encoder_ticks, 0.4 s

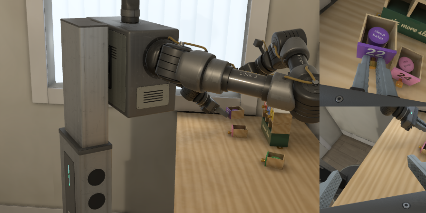R joints 74 59 -49 130 -65 32 -102, 392 -176 329, -10 78 -62, 99 12 -1, 110. L joints 78 32 -120 108 2 -54 -78, 611 124 75, 78 -28 -56, -34 -94 0, 12. Torso joints 714. Base. Camera -557 -1207 693, 49 81 -32, 86 -51 4
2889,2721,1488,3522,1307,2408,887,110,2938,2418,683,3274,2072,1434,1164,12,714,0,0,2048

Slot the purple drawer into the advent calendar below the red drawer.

2888,2722,1488,3522,1308,2408,886,110,2963,2391,689,3211,2024,1531,1186,0,714,0,0,2048
